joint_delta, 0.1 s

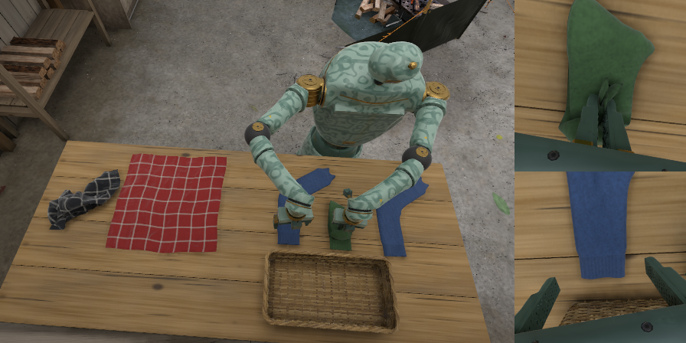R joints 115 42 -91 77 133 -117 64, 636 -286 880, 0 -1 -100, -18 98 -1, 104. L joints 109 -16 -93 37 132 -110 83, 610 -86 824, -6 0 -100, 10 100 -1, 7. Torso joints 158. Base. Camera 982 -398 1900, -48 -2 -88, -7 100 1

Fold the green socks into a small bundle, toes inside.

L500508497522495507510498 B500500500
